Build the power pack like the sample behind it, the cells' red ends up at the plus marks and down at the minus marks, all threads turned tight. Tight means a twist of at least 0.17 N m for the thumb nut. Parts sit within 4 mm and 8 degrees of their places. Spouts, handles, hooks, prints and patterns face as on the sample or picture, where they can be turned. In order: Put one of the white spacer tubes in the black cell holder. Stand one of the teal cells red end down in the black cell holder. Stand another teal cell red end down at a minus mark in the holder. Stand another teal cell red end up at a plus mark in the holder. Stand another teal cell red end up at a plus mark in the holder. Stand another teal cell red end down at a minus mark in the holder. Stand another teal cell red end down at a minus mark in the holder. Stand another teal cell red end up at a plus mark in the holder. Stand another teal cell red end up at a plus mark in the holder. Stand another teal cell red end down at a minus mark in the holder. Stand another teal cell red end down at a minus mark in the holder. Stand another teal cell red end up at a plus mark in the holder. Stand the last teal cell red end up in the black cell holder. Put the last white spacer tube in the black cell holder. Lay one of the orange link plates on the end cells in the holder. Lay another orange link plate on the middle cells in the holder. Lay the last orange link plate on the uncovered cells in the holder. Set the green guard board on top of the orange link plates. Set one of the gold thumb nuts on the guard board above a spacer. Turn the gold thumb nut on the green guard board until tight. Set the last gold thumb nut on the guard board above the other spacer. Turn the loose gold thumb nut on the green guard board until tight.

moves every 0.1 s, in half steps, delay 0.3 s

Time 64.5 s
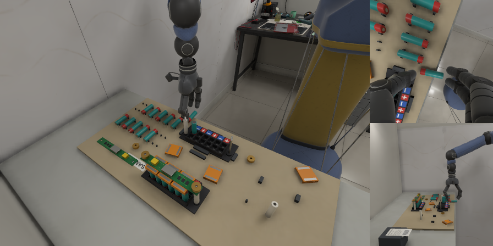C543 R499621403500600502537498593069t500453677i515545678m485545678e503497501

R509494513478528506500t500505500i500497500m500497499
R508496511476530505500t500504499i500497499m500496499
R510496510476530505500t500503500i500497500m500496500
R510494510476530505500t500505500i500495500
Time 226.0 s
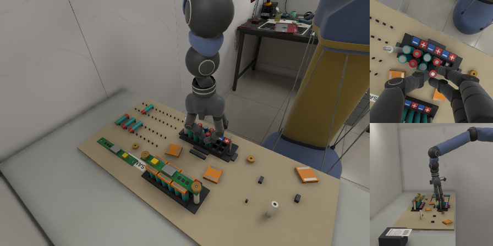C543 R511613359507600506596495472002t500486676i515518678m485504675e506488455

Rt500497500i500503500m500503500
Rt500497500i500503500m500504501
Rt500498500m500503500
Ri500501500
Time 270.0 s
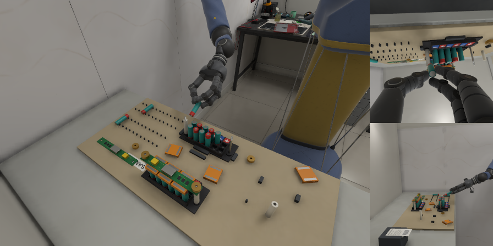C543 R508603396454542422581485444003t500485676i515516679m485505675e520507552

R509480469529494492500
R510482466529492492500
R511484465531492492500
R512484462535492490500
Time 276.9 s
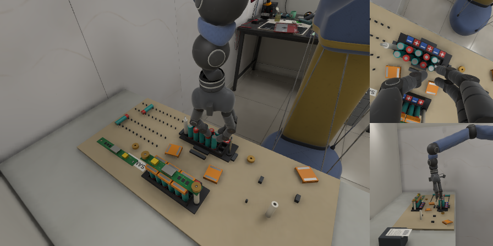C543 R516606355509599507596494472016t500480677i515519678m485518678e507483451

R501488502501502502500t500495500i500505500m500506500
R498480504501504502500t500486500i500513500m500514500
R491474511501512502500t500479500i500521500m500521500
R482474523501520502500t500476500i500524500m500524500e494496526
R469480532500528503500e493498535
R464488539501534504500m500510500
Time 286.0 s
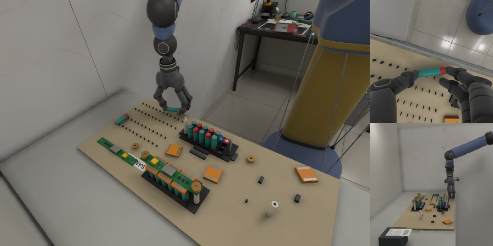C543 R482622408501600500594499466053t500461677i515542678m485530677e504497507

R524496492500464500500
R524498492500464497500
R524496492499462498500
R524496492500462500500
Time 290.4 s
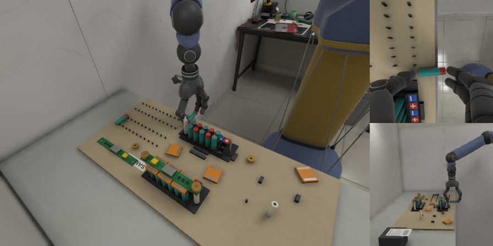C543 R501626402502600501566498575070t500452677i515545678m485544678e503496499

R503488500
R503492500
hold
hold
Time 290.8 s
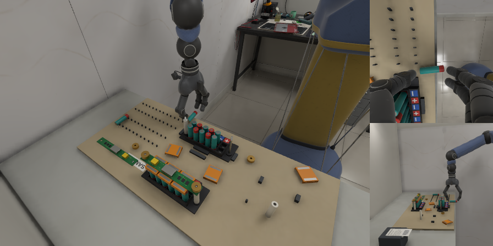C543 R501621401502600501566498575069t500453677i515545679m485544678e503495500

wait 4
R504496502498502501500t500508500i500491500m500492500
R504496505494506502500t500512500i500488500m500488500
R504496509486514505500t500512500i500487500m500488500
R505494511482520506500t500512500i500487500m500488500
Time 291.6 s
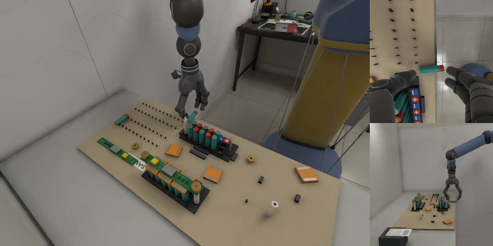C543 R501621401502600501566498575069t500453677i515545679m485544678e503495500

R508494511478524506500t500501500i500498500m500499500
R507494512476526508500t500504499i500496499m500496499
R506496515475528506500t500504500i500495500m500496500
R508496514475528506500i500494500
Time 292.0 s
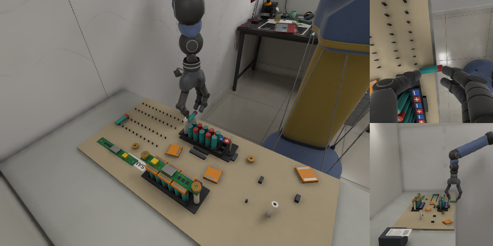C543 R502621403499600493573506568042t500467677i515531679m485532678e505498510

R508496514474526509500t500504500m500496500
R508494514474526509500i500497499
R508494514475526506500t500506498i500495498m500495499
R508496514474526504500t500501500i500499500m500499500
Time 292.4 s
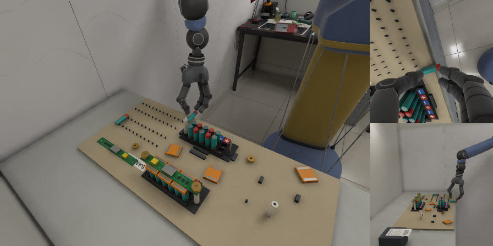C543 R503620405489596474585522547031t500472677i515525678m485527678e511505532

R508500514472526503500t500504499i500498499m500497499
R507502512470524502500t500499501i500503501m500501501
R507502512468522501500
R508504514469520498500
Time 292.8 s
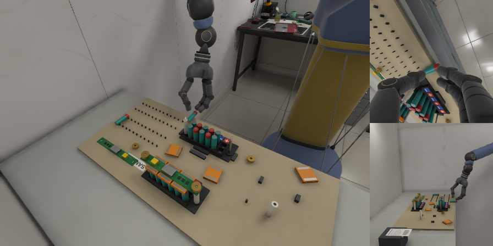C543 R503619407479590462591532527024t500476676i515521677m485523678e516509543

R508504514468518496500i500501500
R507504512466518498500e540504558
R507506512466520498500e529492543
R507506512468520496500e519488526
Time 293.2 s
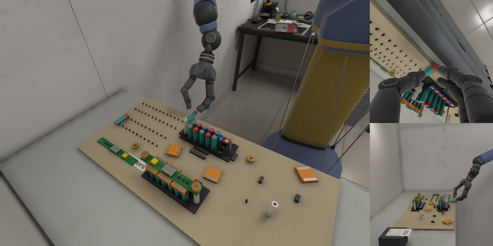C543 R504620410471580448593535503026t500475676i515524678m485524678e524514558

R507506512466518498500e506480508
R508506511466518498500e494480492
R508506511466518498500e484486477
R507508510466516495500e475492466
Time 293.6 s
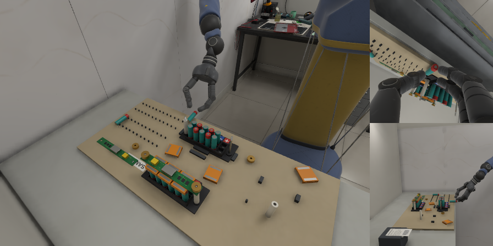C543 R505621412464567435593531481027t500475676i515524678m485524679e530513567

R505510506466512495500
R502510503464510494500
R504508502463510493500
R506508501464508491500
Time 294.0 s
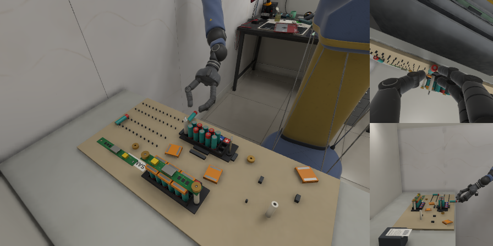C543 R506623414457552426590520462027t500475676i515524678m485524679e527510563

R506510501464508491500
R503510498463508493500e449540389
R505510496464508494500
R506510498465508493500
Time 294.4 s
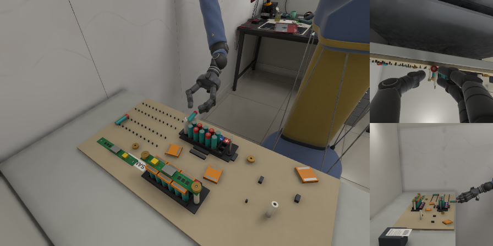C543 R506625415454535419587503452027t500475676i515524678m485524679e520512551

R505504496472506496500
R504502495482504499500e489546444
R504502492486504498500e497538472
R504502495488502497500e503534490
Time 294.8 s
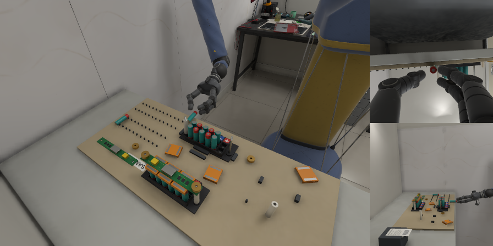C543 R505627415450516415584484448027t500475676i515524678m485524679e511521530

R502502493489502498500e507538500
R499500491489502498500e509536506
R495500489488502497500e509534506
R496498491490500497500e508524507
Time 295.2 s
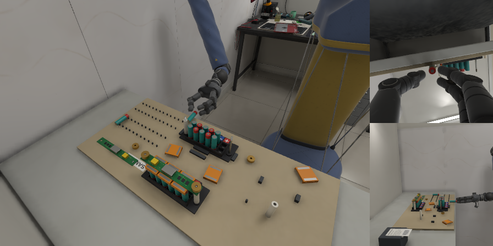C543 R505627414449508414582476449027t500475676i515524678m485524679e510529523

R498498494494500499500e505518504
R499496496497500500500e503512498
Re500504497
R503498500500500500500
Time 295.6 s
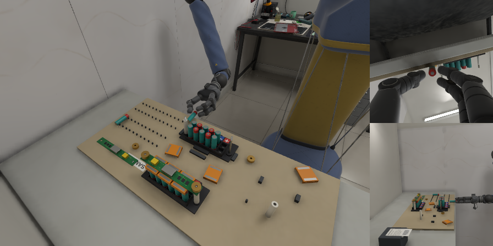C543 R504628411448502415581470450027t500475676i515524678m485524679e512535525

hold
hold
hold
hold
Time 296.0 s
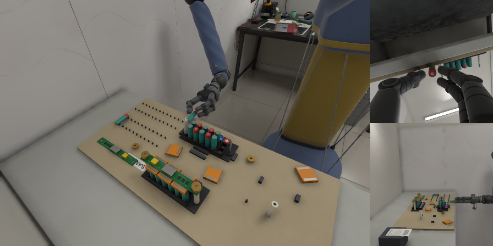C543 R504628411448501415581469450027t500475676i515524678m485524679e512536525

R503496500t500505500i500495500m500494499
hold
Rt500505500m500494500
Rt500505500i500495500m500495500
Rt500505500i500495500m500495500
Rt500505500i500495500m500495500
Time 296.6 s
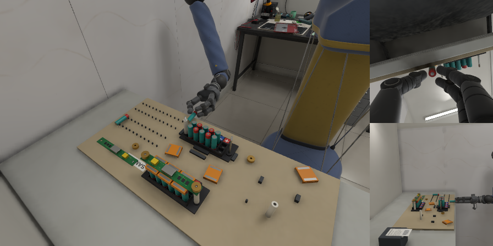C543 R504628411448501415581469450018t500479676i515520678m485520678e512536525

Rt500499500i500501500m500495500
Rt500499500m500495500
Rm500495500
Ri500499500m500495500
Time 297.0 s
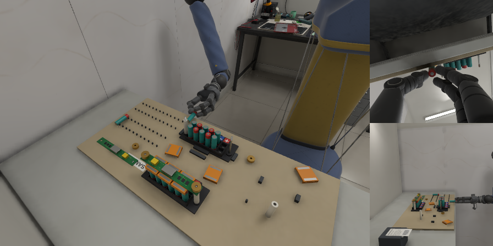C543 R504628411448501415581469450010t500483677i515518679m485513678e512536525

Rt500504499i500496499m500499499
Rt500508497i500493498m500497498
Rt500511496i500491497m500495497
Ri500491497
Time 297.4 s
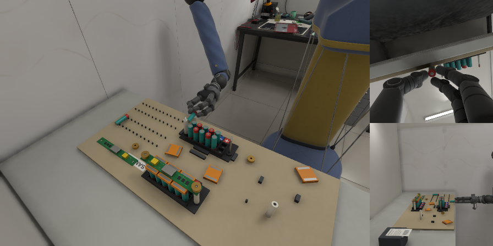C543 R504628411448501415581469450008t500482677i515518678m485508678e512536525

Ri500490497
hold
R503494500i500489496
R503490500t500507497
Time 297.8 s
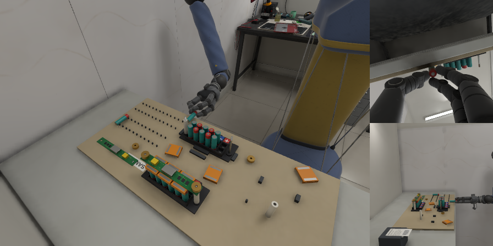C543 R504628411448501415581469450002t500486676i515518678m485504675e512536525

R503480500e505496514
R503468500
R502458499503500500500
R504452492507498500500
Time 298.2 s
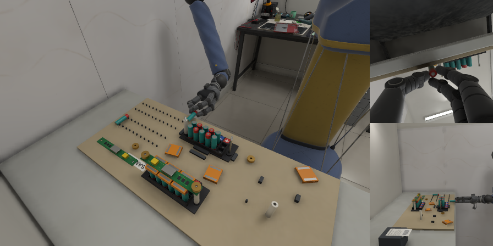C543 R504627411448501415581470450002t500486676i515518679m485504675e512536525

R507450482514498499500
R512450472524496500500
R516450464533494498500
R516450461538494497500
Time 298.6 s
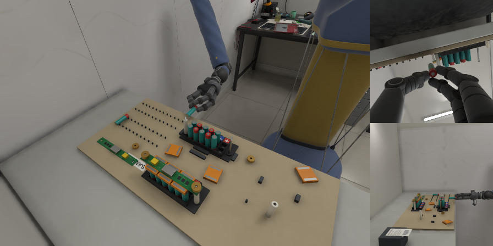C543 R504618409448504415581471449002t500486676i515518679m485503675e513529532

R516450461538494497500
R516454461538494497500
R515456462536494499500
R512460466533494498500
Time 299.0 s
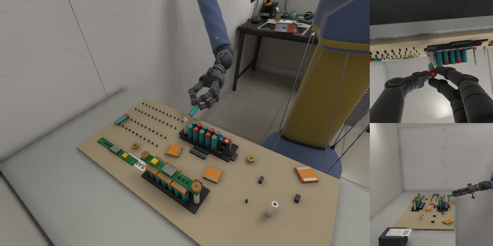C543 R507609401450525417582483446002t500486676i515518679m485503675e516514543

R514466468529492496500
R513472471529492496500
R513478471529492496500
R513482471529492496500
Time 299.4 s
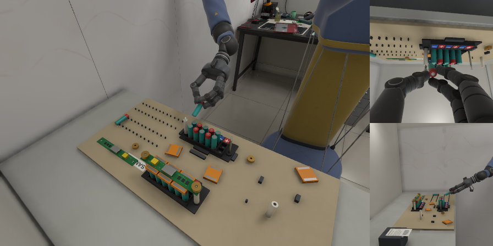C543 R510601393454547425584496446002t500486676i515518679m485503675e520505552

R513484471529492496500t500506498i500488496
R514484468529490496500
R514486465531490495500
R515486462534488492500
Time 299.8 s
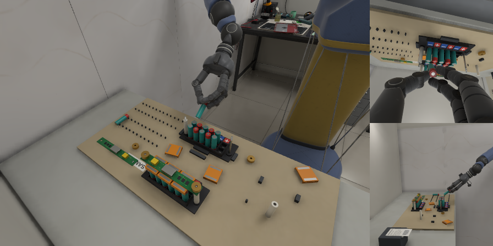C543 R512597386459563433587505451002t500486676i515518679m485503675e517507546

R517486458536486491500
R517486455539486492500
R519488454539486492500e463504368
R520488453537484490500e472498367
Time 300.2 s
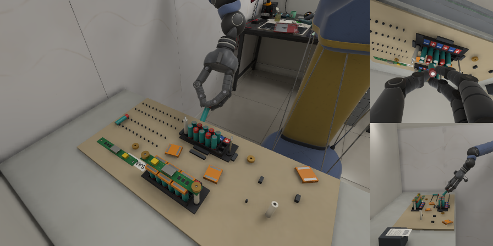C543 R514595378468578446592511462002t500486676i515517678m485503675e509511527

R519486454536482489500
R520488456535482487500
R521488455534482485500
R520490456532482486500e494454383
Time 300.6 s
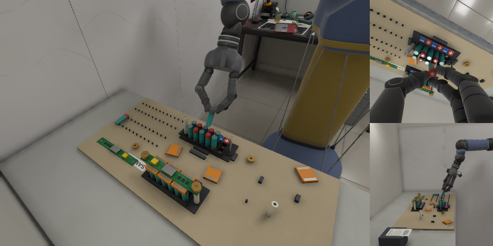C543 R517593369480591465596512476002t500486676i515517678m485503675e503511501

R518492460529484489500
R516490461529484489500e507420391
R516496461528484487500e514414391
R511506465525486490500e519420400
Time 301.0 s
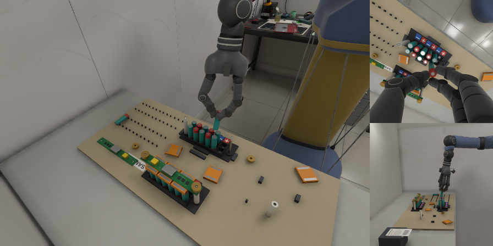C543 R520591362491598482599507488002t500486676i515517678m485503675e502508483

R510528473518490494500e519448417
R508548487510494497500e516464441
R503560498504496499500e512476462
R501556502e508482477
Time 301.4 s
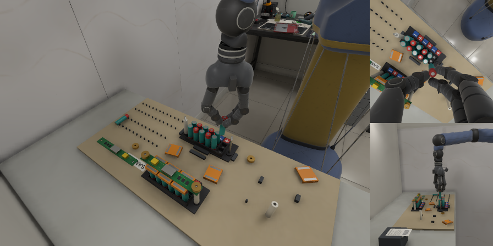C543 R523593354500600500600500500002t500486676i515517678m485503675e504491460

R504540502e503494488
R504518499e501500494
R504506502e500502497
Re500502500
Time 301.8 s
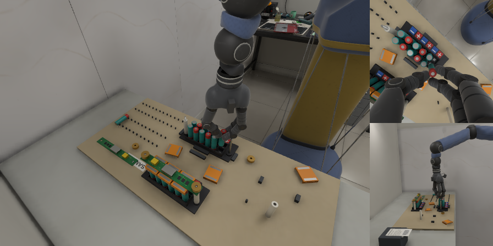C543 R523605353501600504600498502002t500486676i515517678m485503675e507484451

hold
hold
hold
hold
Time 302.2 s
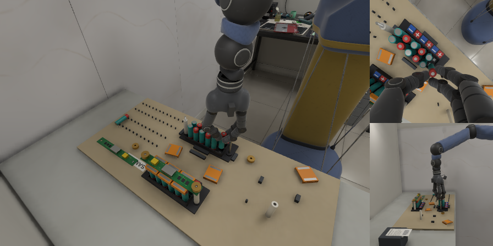C543 R523607353501600503600499502002t500486676i515517678m485503675e507483450

hold
R502498499
R498498497
R498500497
R500504497
R502508499
R503508500
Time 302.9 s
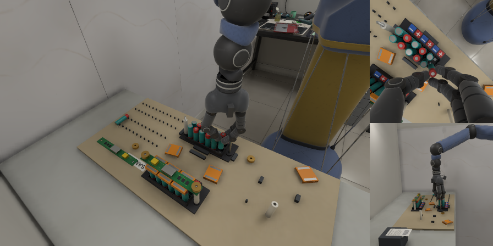C543 R523607353501600503600499502002t500486676i515517678m485503675e507483450

R503508500
R501506502
R501506502
R501508502
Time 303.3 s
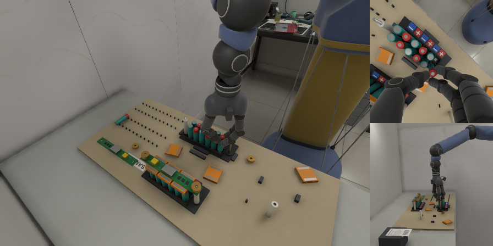C543 R522610352502600503600498502002t500486676i515517678m485503675e507485449

R503508500
R503504500
hold
hold
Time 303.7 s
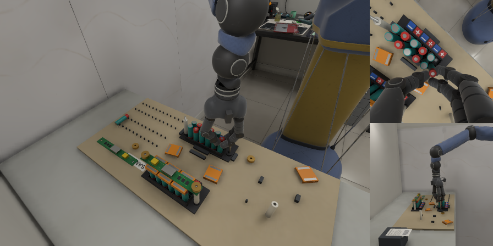C543 R522612352501600503600498502002t500486676i515517678m485503675e507486449

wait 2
Rt500503499i500493497
Rt500501500i500499500
Rt500499500i500501500m500502500
Rt500497500i500503500m500503500
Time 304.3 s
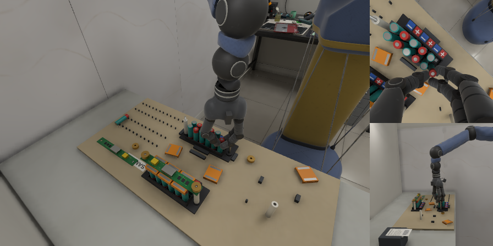C543 R522613352501600503600499502002t500485676i515517678m485503675e507486449

Rt500496499i500503499m500505500
Ri500503499
Rt500498500i500501500m500506501
Ri500498500m500509502
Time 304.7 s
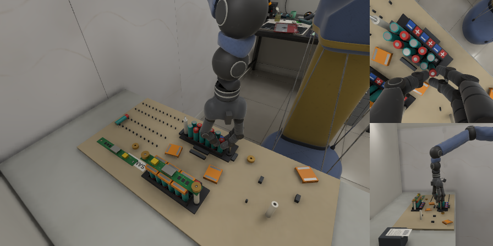C543 R522613352501600503600499502006t500483677i515520679m485505675e507486449

R503494500m500509502
R503488500t500499500m500507502
R504480502
R504472502m500502501
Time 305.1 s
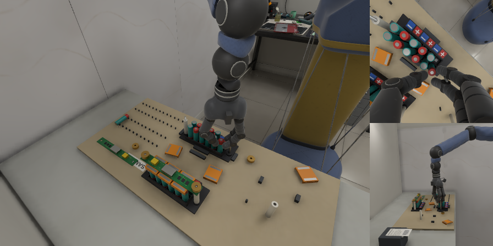C543 R522613352501600503600499502013t500480676i515521678m485511676e507486449

R504470499
R504474499e502490499
R504482499e502492496
R503490500e502494496
